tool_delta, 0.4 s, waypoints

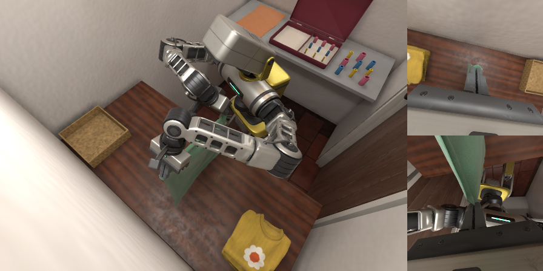R 97 626 475, 49 85 18, -71 27 66, 2. L -99 624 229, -24 93 -29, -78 0 63, 2. Base. Camera 1811, 3 86 51, 100 -3 0

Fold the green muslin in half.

R500500499500500500498 L500500500500500500498 B500500500
